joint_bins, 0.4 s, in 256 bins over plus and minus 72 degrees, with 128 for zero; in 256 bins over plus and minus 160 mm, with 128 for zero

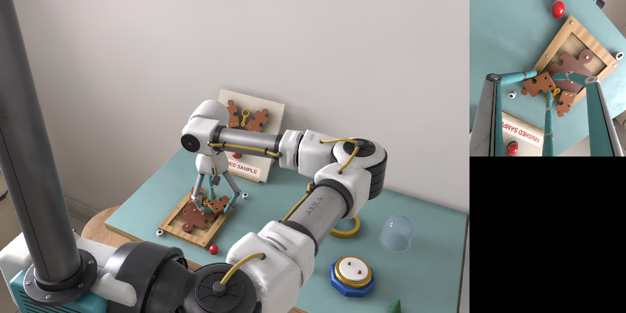R joints 96 25 -96 112 89 -85 -2, 530 8 850, 0 0 -100, 2 100 0, 45, tips 0 -34 199, 16 10 197, -28 19 200. Torso joints 285. Camera -223 -326 1671, 74 27 -62, 33 -94 -1

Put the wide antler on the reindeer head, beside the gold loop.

129 128 129 128 130 127 128 70 128 128 128 128 127 129 126 128 127 128
